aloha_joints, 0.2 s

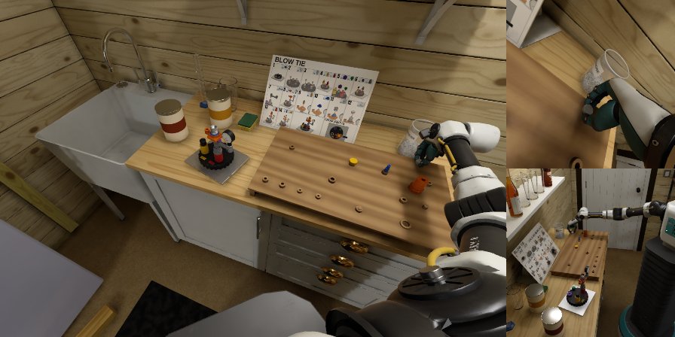R joints 21 62 45 55 -49 1, 364 -790 970, 0 0 -100, 77 -64 0, 17, tips 15 31 124, 24 63 125, 6 63 125, -10 40 62, -21 39 56. Torso joints 447. Base. Head -21 48. Camera 64 -36 1548, 62 -24 -75, -36 -93 0
[0.364, 1.080, 0.780, 0.962, -0.861, 0.013, 0.18, 0.015, 0.031, 0.124, 0.024, 0.063, 0.125, 0.006, 0.063, 0.125, -0.010, 0.040, 0.062, -0.021, 0.039, 0.056, 0.447, 0.000, 0.000, 0.000, -0.367, 0.839]

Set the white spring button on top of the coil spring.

[0.316, 1.119, 0.845, 0.986, -0.882, 0.062, 0.02, 0.016, 0.042, 0.121, 0.023, 0.058, 0.124, 0.006, 0.057, 0.123, -0.010, 0.040, 0.059, -0.020, 0.039, 0.055, 0.447, 0.000, 0.000, 0.000, -0.367, 0.839]
